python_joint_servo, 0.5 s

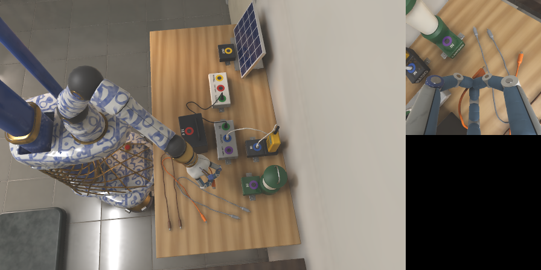R joints 26 26 -5 108 9 12 133, 559 -289 910, 48 -28 -83, -88 -23 -42, 0, tips 0 -9 133, 6 3 131, -7 6 133. Torso joints 476. Base. Camera 519 -564 2034, 2 38 -93, 100 -10 -2
arm.servo_j([0.449, 0.462, -0.090, 1.890, 0.156, 0.208, 2.314])
arm.gripper.move(0.000)
arm.move_thumb(0.000, -0.009, 0.133)
arm.move_index(0.006, 0.003, 0.131)
arm.move_middle(-0.007, 0.006, 0.133)
torso.move(0.476)
base.move(0.000, 0.000, 0.000)

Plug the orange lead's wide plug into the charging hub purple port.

arm.servo_j([0.528, 0.452, 0.135, 1.887, 0.551, 0.184, 2.664])
arm.move_thumb(0.000, -0.002, 0.128)
arm.move_index(-0.002, -0.001, 0.126)
arm.move_middle(0.001, -0.001, 0.126)
